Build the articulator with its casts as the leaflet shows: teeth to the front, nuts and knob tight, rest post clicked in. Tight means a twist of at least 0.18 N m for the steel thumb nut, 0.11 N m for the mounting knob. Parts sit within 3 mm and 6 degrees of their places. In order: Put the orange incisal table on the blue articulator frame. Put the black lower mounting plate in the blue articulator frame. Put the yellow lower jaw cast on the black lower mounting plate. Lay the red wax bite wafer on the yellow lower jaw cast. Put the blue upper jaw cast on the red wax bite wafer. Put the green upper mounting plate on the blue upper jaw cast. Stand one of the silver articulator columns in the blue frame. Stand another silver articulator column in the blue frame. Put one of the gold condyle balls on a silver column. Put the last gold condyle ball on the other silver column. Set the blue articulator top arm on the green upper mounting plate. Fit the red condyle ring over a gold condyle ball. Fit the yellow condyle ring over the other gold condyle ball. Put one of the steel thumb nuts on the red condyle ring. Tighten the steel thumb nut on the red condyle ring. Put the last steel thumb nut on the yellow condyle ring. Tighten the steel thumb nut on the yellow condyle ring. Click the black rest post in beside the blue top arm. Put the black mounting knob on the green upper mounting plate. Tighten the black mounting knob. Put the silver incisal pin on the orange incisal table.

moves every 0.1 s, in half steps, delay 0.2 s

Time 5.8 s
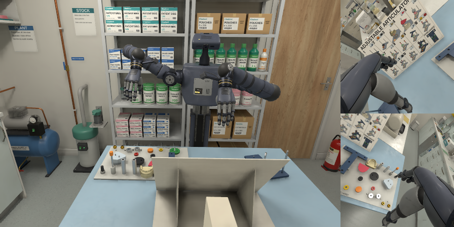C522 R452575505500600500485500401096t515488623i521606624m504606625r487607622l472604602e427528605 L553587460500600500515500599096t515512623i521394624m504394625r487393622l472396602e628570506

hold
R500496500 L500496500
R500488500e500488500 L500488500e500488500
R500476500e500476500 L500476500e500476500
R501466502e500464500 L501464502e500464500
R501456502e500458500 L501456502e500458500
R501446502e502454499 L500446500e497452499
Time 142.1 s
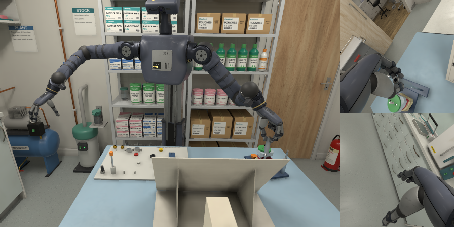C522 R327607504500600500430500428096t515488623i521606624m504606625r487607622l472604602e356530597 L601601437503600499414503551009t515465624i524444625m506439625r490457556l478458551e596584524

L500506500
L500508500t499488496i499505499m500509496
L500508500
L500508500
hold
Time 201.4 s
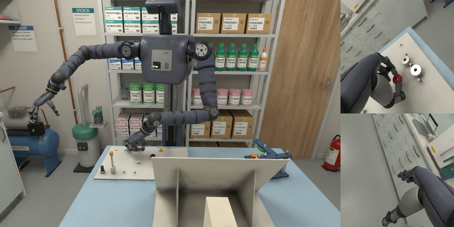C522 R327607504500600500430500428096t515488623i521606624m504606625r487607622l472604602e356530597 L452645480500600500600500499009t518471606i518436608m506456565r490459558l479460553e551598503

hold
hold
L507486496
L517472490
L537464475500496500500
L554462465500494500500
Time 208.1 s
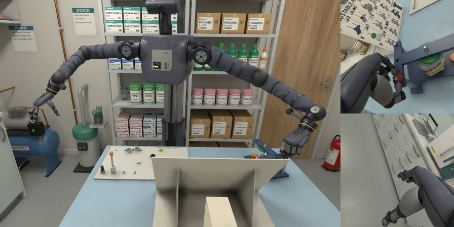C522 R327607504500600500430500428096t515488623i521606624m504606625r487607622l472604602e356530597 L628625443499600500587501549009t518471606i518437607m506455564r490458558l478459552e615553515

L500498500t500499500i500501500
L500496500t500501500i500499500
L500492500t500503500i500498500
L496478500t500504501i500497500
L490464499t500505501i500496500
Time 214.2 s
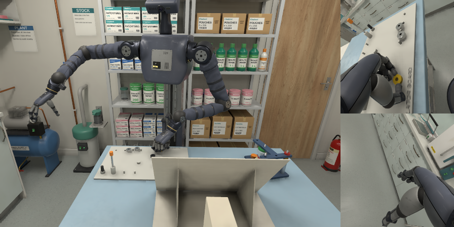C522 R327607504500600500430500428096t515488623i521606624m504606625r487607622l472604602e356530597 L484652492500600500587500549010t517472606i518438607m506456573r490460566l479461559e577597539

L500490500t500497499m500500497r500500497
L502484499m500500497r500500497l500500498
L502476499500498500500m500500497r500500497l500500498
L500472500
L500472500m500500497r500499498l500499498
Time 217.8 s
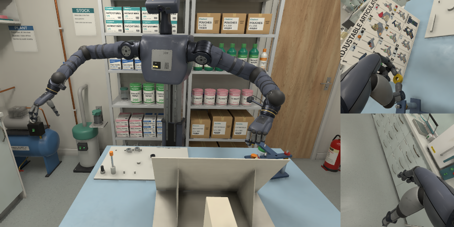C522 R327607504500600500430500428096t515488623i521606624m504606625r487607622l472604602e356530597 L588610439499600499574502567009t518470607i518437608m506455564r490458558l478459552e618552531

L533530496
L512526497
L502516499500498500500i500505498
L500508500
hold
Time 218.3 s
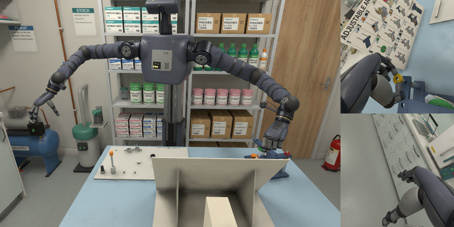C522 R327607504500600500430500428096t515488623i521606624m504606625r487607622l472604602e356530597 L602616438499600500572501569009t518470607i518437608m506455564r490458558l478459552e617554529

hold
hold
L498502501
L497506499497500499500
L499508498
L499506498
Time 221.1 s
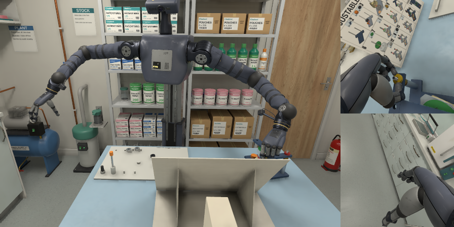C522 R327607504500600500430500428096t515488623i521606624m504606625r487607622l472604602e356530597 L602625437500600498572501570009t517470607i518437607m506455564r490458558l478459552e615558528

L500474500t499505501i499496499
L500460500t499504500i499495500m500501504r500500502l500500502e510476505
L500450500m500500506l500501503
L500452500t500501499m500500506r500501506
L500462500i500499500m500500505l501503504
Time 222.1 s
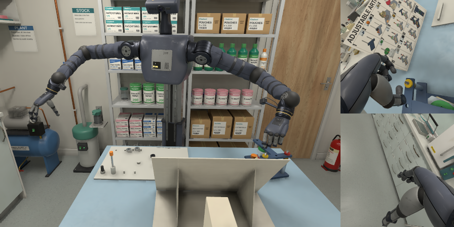C522 R327607504500600500430500428096t515488623i521606624m504606625r487607622l472604602e356530597 L602611437500600498572501570019t517477607i517430607m506457574r490459565l479462558e618552530

Lt501502504i500496506m500500505
Lt501511513i501485515m499495523
Lt502523516i503474516m499472543
Lt498530511i504475509m500448542
Lt498523503i506483501m501446524l500499501
Lt498511499m501467505
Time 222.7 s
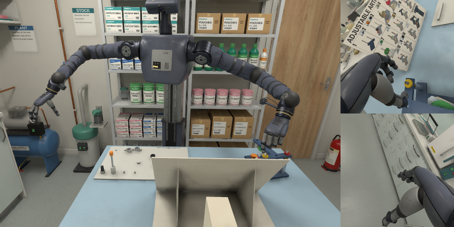C522 R327607504500600500430500428096t515488623i521606624m504606625r487607622l472604602e356530597 L602611437500600498572501570043t518489620i518412623m505450601r490459566l479462559e618552530

Lt499504499i503496499m501485500
Li501498500
hold
hold
hold
L491486505500504500500t500493501i500505501m500503500
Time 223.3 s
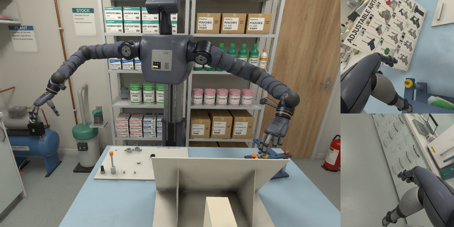C522 R327607504500600500430500428096t515488623i521606624m504606625r487607622l472604602e356530597 L602611437500600498572501570096t515512623i524394624m506394625r490459566l479461560e618552530

L479474508500508500500t500484501i500514501m500511500
L455472515500516500500t500485501i500514501m500512500
L431478525502524499500t500487500i500511500m500512500
L412484532502530499500t500488500i500511500m500512500e504492502
L400492535500534500500t500493500i500510500m500512500e503490498
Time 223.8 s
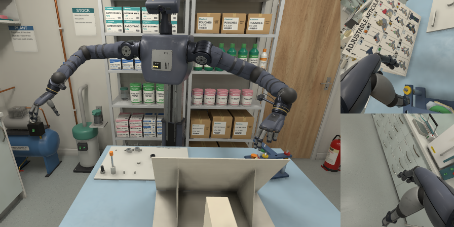C522 R327607504500600500430500428096t515488623i521606624m504606625r487607622l472604602e356530597 L597607439499600498576501565078t515498624i524407626m506404625r490459566l479461560e618552531

L394498537501536502500t500495500i500504500m500505500e503490489
L394502537501538502500i500503500m500505500e502490480
L395506536500538500500t500497500m500501500r500500499l500500499e503484470
L395510536500536500500t500499500m500503500r499500500e502480461
L394512537501536502500t500497500i500502500r500500499e501472448
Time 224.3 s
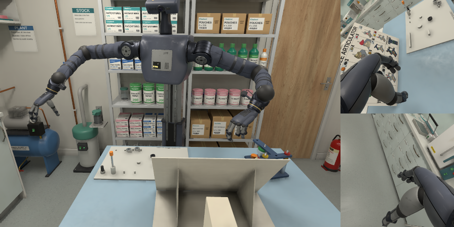C522 R327607504500600500430500428096t515488623i521606624m504606625r487607622l472604602e356530597 L571606449500600499592500538054t515487624i524418626m506417625r490459566l479461560e619549530

L395510536501536502500t499500500i500501500r500500501e500454430
L414510529499530503500t500501500e498440427
L435510523499522503500i500499500e492466444
L447510521501520502500t500501500e486520469
L438510521500522500500e476576484
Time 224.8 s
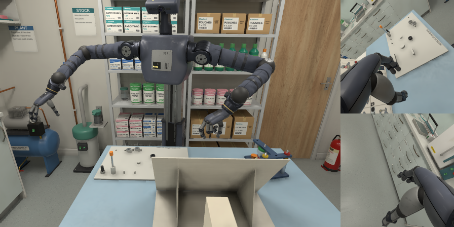C522 R327607504500600500430500428096t515488623i521606624m504606625r487607622l472604602e356530597 L543609459500600500600500505050t515486624i524421626m506420625r490460566l479461559e619539514

L417514529500528500500r500500499e459610483
L401516534500534500500
L392518535500536500500
L392520535500536500500
L395522536501536502500
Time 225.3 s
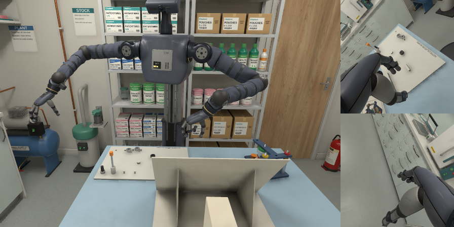C522 R327607504500600500430500428096t515488623i521606624m504606625r487607622l472604602e356530597 L522612467500600500598500480051t515486624i524420626m506420625r490460566l479461559e610557507

L398524536501536502500l500500501
L399524538498536501500
L399526538500534500500
L396528537500534500500
L396530537500536500500
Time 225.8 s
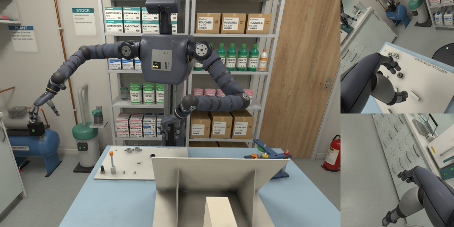C522 R327607504500600500430500428096t515488623i521606624m504606625r487607622l472604602e356530597 L495619477500600500586500448051t515486624i524420626m506420625r490460566l478461560e586578496

L398532536500536500500
L401534537500534500500
L402538536498532501500
L410542533499532503500
L422546529501528502500
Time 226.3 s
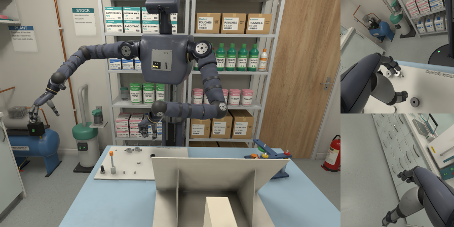C522 R327607504500600500430500428096t515488623i521606624m504606625r487607622l472604602e356530597 L467628487501600500565500424051t515486624i524420626m506420625r490460566l478461560e557588488

L441544522500520500500
L463538513498512501500e460500499
L484526505
hold
L501502502
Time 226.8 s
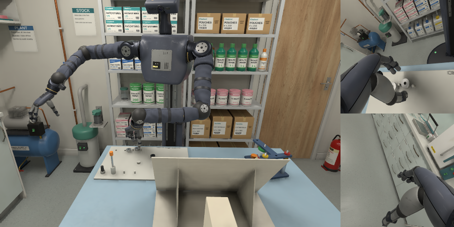C522 R326607504500600500430500428096t515488623i521606624m504606625r487607622l472604602e356530597 L451638493501600500549500413051t515486624i524420626m506420625r490460566l478461560e536589488

hold
hold
L500500500
Lt500497500i500503500m500502500
L502510499500502500500t500495500i500505500m500505500
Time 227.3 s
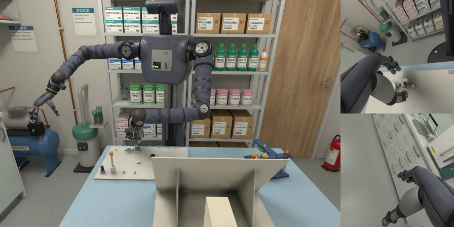C522 R327607504500600500430500428096t515488623i521606624m504606625r487607622l472604602e356530597 L451640493500600500549500413051t515486624i524420626m506420625r490460566l478461560e536590488

L503520498t500495500i500505500m500505500
L502526499t500496500i500506500m500505500
L500528500t500496500i500506500m500505500
L500524500t500496500i500506500m500505500
L502518499t500496500i500506500m500505500
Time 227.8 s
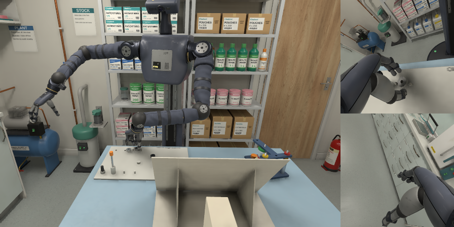C522 R327607504500600500430500428096t515488623i521606624m504606625r487607622l472604602e356530597 L451644492500600500548500412039t515481624i524427626m506427625r490460566l478461560e535590488

L502510499t500496500i500506500m500505500
L500506500t500496500i500506500m500505500
Lt500496500i500506500m500505500
Lt500495500i500506500m500505500
Lt499500500i500502500m500505500
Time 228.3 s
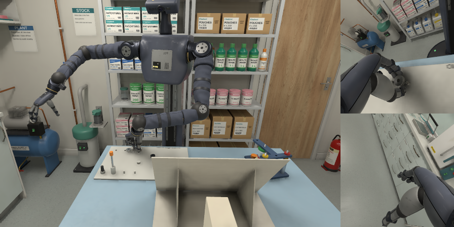C522 R327607504500600500430500428096t515488623i521606624m504606625r487607622l472604602e356530597 L451647492500600500548500412025t515475624i524436626m506434625r490460566l478461560e535591489

Lt500497499i499503499m500501499
Lt500492498i499505498m500502498r500500499l501500499
Lt501487497i499506498m500503498r500500497l501500497
L502498499t501487497i499507498m500505498
L500492500r500500497l501500497
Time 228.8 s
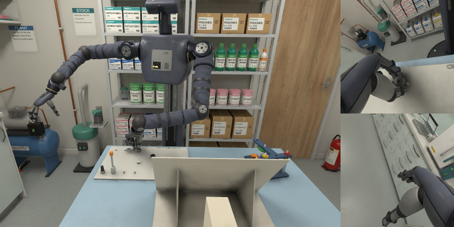C522 R327607504500600500430500428096t515488623i521606624m504606625r487607622l472604602e356530597 L451647492500600500548500412021t515474624i524439626m506437625r490460566l479461560e535591489

L500484500r500500497
L500478500r500500497l500500498
L500472500t502488497r500500497l500500498
L500470500502500499500
L500474500r500499497l500499498
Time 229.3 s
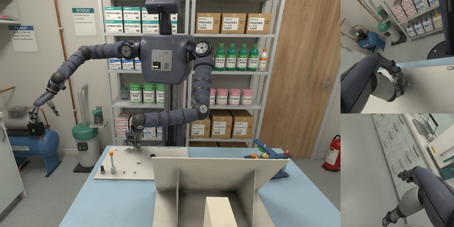C522 R327607504500600500430500428096t515488623i521606624m504606625r487607622l472604602e356530597 L451644492500600500548500412020t515473624i524439626m507437625r490460560l479461555e535590489

L500482500
L500490500
Lr499499499l500499498
hold
hold
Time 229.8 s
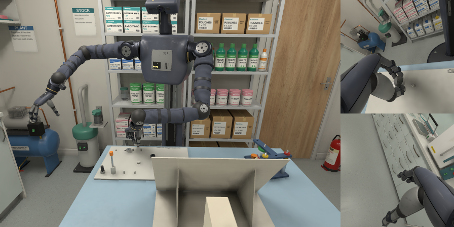C522 R327607504500600500430500428096t515488623i521606624m504606625r487607622l472604602e356530597 L451639492501600500548500412020t515473624i524439626m507437625r490459557l479460553e535589487

L508486493500498500500r500499499l500499499
L516472481500496500500
L530466461500490500500
L546466444500486500500
L561466430500484500500
L569468421500480500500
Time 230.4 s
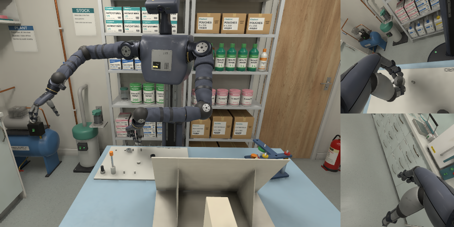C522 R327607504500600500430500428096t515488623i521606624m504606625r487607622l472604602e356530597 L453635490500600500550500414020t515473624i524439626m507437625r490458556l478458551e539588485

L572470419500478500500
L575474419500478500500
L577476423500478500500
L580476423500476500500
L581476425500476500500
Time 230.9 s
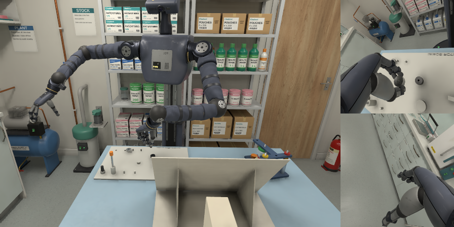C522 R327607504500600500430500428096t515488623i521606624m504606625r487607622l472604602e356530597 L470627470500600500565500424020t515473624i524439626m507437625r490458556l478458551e555583481

L584478426501476497500
L586480429501474497500
L588480433500474500500
L590480436500472500500
L594480438499472498500
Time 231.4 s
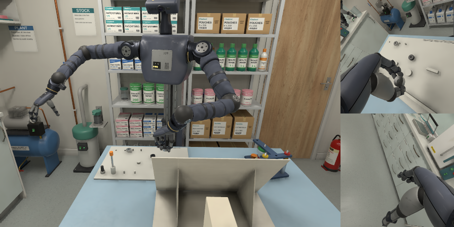C522 R327607504500600500430500428096t515488623i521606624m504606625r487607622l472604602e356530597 L494620447501600501581500442020t515473624i524439626m507437625r490458556l478458551e570576480

L596480442499472498500
L599480447500472500500
L600482453500470500500
L602482457500468500500
L605482462499468498500
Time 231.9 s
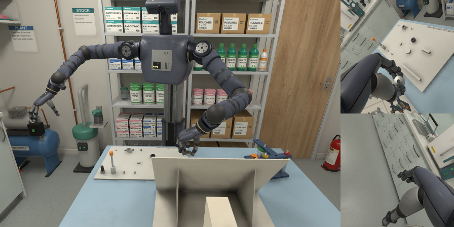C522 R327607504500600500430500428096t515488623i521606624m504606625r487607622l472604602e356530597 L518615431500600501594500465020t515473624i524439626m507437625r490458556l478458551e584569483

L608484470501468497500
L609484476502468499500
L609484483500468500500e549464531
L611486491500468500500e552458536
L613486497499466498500
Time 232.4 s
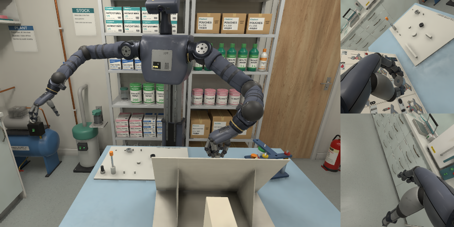C522 R327607504500600500430500428096t515488623i521606624m504606625r487607622l472604602e356530597 L544611422501600501600499491020t515473624i524439626m507437625r490458556l478458551e597562489

L613488504499466498500t503488497r500499500
L612490511500468500500
L611492521502468499500
L605492527502468499500
L583494525500476500500e533428531
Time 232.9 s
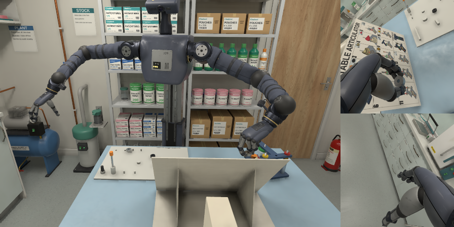C522 R327607504500600500430500428096t515488623i521606624m504606625r487607622l472604602e356530597 L577607421500600501597499524019t516473624i524439626m507438625r490457556l478458550e610550500

L558496519500484500500
L545498517501486497500e514454515
L541500517502486499500e510482524
L548502522500486500500e509518534
L570504535500480500500e508546556
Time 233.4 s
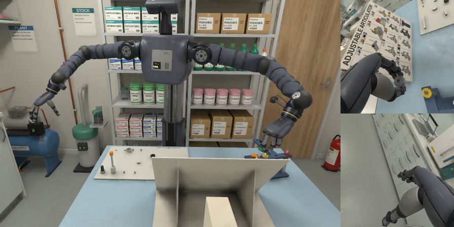C522 R327607504500600500430500428096t515488623i521606624m504606625r487607622l472604602e356530597 L597606426500600502590499544019t517473624i524439626m507438625r490457556l478458550e618535508

L589504546502474499500t500488497m499504499e507548561
L593506553502474499500e504538561
L586512553502476499500e502530553
L570520546502478499500e500522542
L550524533500484500500e499514529
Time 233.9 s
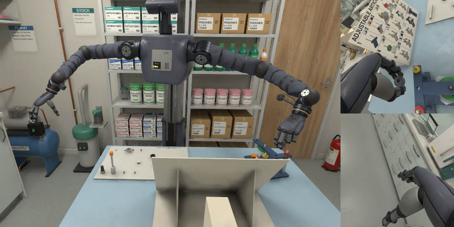C522 R327607504500600500430500428096t515488623i521606624m504606625r487607622l472604602e356530597 L616607436500600502580499560019t516473624i524439626m506437625r490457556l478458550e620543521

L528526518e497514514
L511522507500498500500e498508501
L504516502
L500508500
hold
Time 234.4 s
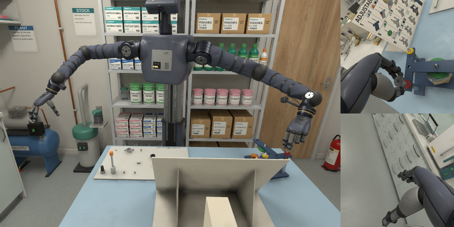C522 R327607504500600500430500428096t515488623i521606624m504606625r487607622l472604602e356530597 L628612443499600502572499570019t515473624i524439626m506437625r490457556l478458550e619548528

hold
hold
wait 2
L500502500
L499504503
L499506503
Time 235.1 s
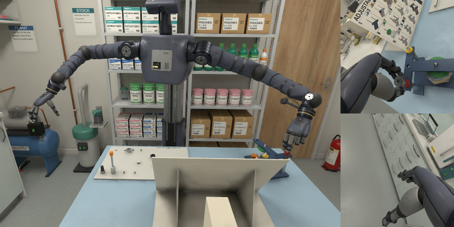C522 R327607504500600500430500428096t515488623i521606624m504606625r487607622l472604602e356530597 L628614443500600502572499570019t515473624i524439626m506437625r490457556l478458550e619548527

L500506500
L500504500
L500504500
L500504500
L500504500
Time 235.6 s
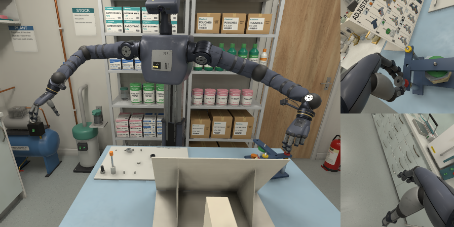C522 R327607504500600500430500428096t515488623i521606624m504606625r487607622l472604602e356530597 L628615444500600502572499569019t515473624i524439626m506437625r490457556l478458550e619548527

L500506500
L500508500
L500508500
L500506500
L500504500
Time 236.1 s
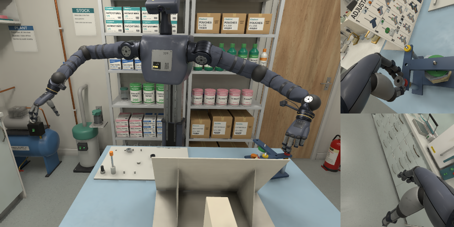C522 R327607504500600500430500428096t515488623i521606624m504606625r487607622l472604602e356530597 L628617444500600502572499569019t515473624i524439626m506437625r490457556l478458550e619549527

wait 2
Lt501489498
Lt500495499i499503499m500502499
L500500500t500500499i500499500m500499500
Lt500501500i500498500m500498500
L500496500t500502500i500497500m500497500
L500484500t500503500i500496500m500496500
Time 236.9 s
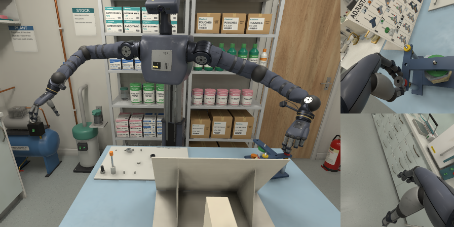C522 R327607504500600500430500428096t515488623i521606624m504606625r487607622l472604602e356530597 L628617444500600502572499570021t515474624i524438626m506437625r490457556l478458550e619549527

L500472500t500508500i500488500m500491500r500502502l500501502
L500458500t500508500i500487500m500489500r500503504l500501503
L500450500t500505500r500502507l501502506
L500448500i500497499l501501503
L500454500r500500504l501502503e503484510
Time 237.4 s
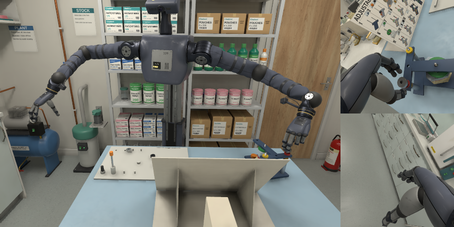C522 R327607504500600500430500428096t515488623i521606624m504606625r487607622l472604602e356530597 L628613444500600502572499570036t515480624i524429626m506429625r490458557l478459552e619548528

L500472500l501501503e503488505
Lr500500502e501494502
Lr500500502l500500502
hold
Ll500500501
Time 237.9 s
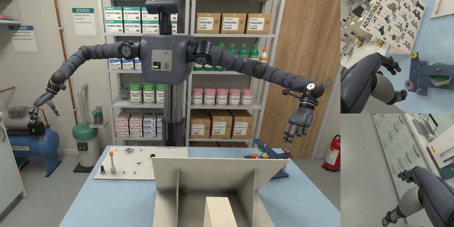C522 R327607504500600500430500428096t515488623i521606624m504606625r487607622l472604602e356530597 L628603444500600502572499570045t515483624i524424625m506423625r490460564l479461558e620545530

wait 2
L503498501
L505494501497502499500e495516503
L508492502496504498500e491530501
L508494502496504498500e487538498
L509494504498504497500e486542492
L507496503498506497500e481548488
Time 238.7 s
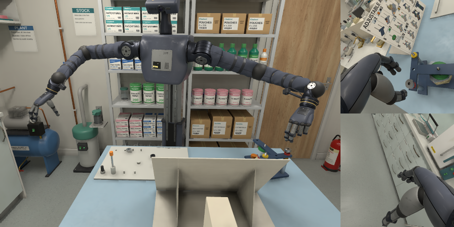C522 R327607504500600500430500428096t515488623i521606624m504606625r487607622l472604602e356530597 L629602444500600501573499568045t515483624i524423625m506423625r490460566l479461560e619548530

L504498502e476552484
L500502500500504500500e472552477
L497504499501504502500e471548471
L493504497501504502500e472542470
L491504496501504502500e474532473
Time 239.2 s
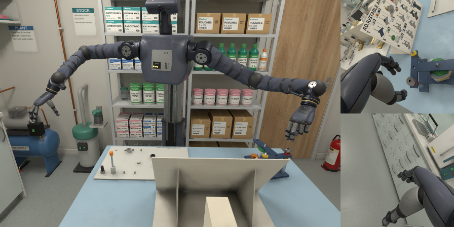C522 R327607504500600500430500428096t515488623i521606624m504606625r487607622l472604602e356530597 L630601444502600499576499565045t515483624i524423625m506423625r490460566l479461560e614561526

L491504496501502502500e479524477
L493502497e488514484
L497502499501500502500e495508491
hold
hold
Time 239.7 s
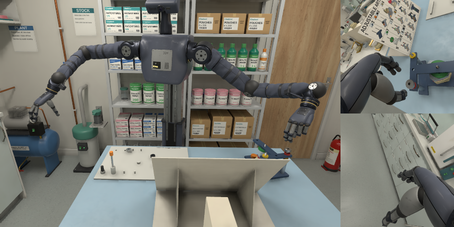C522 R327607504500600500430500428096t515488623i521606624m504606625r487607622l472604602e356530597 L629602443500600499577500564045t515483624i524423625m506423625r490460566l479461560e608569520

L500502500
L500512500
L498524501
L498532501502500499500
L501536502
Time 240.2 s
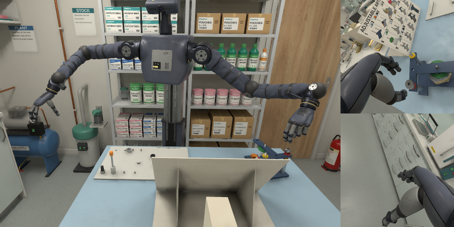C522 R327607504500600500430500428096t515488623i521606624m504606625r487607622l472604602e356530597 L628603444500600500577500564045t515483624i524423625m506423625r490460566l479461560e607569520

L500528500
L500518500
L500508500
hold
hold
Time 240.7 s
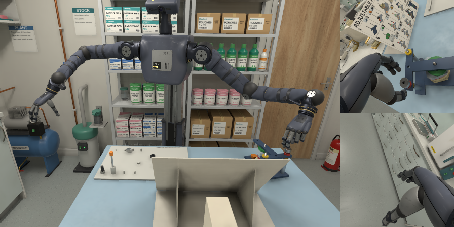C522 R327607504500600500430500428096t515488623i521606624m504606625r487607622l472604602e356530597 L628611444500600501577500564045t515483624i524423625m506423625r490460566l479461560e606571520

L500510500t500496500i500503500m501504500
L500520500i500501500m500501500
L500524500t500492499i499503500m500503499r500500498l500499498
L500522500t500499500i500500501m500501500r499500500l500499500
L500518500498502501500t500497500i500502500m500503500r500500499l501500500
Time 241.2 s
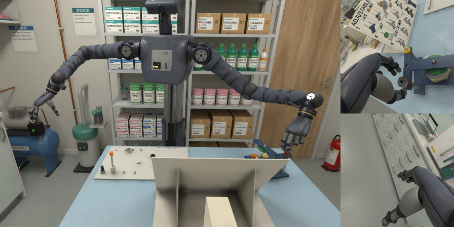C522 R327607504500600500430500428096t515488623i521606624m504606625r487607622l472604602e356530597 L628613444500600501577500564040t515481624i524425625m506425625r490460566l479461560e606572520

L500512500t500501501i500502500m500502501r500500501l500501501
L500506500t500498500m500501500
Lt500501500
hold
Lt500502500
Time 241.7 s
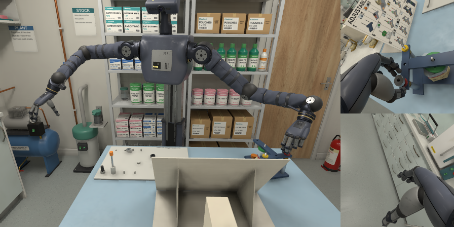C522 R327607504500600500430500428096t515488623i521606624m504606625r487607622l472604602e356530597 L628617444500600500578500563034t515477624i524428625m506428625r490460566l478461559e605573519

Lt500501500
L500500500500496500500t500495500i500502500m500502500r500500499
L500500500500490500500t500499500i500501500m500501500r500500501
L500500500500480500500t500496500i500502500m500502500r500500499
L500500500502468499500t500502500i501500500m500500501r500500501
L499500503502440499500i501500500
L499500503500414500500i500499500
L499500503499400498500
